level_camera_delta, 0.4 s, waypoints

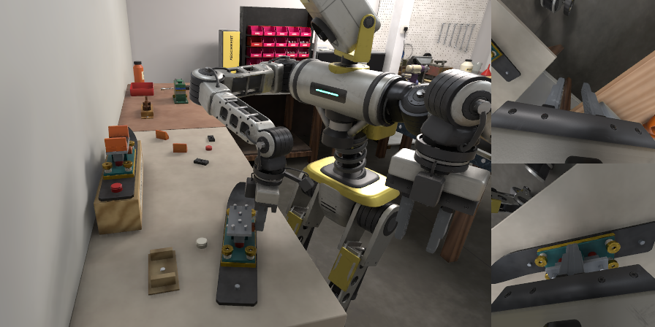R 48 457 642, -9 100 1, -3 0 -100, 0. L 265 298 402, 1 100 1, 75 0 -66, 34. Base. Camera 514, 1 42 91, 100 -3 0

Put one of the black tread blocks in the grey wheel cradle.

R507498500499500499501 B500500500
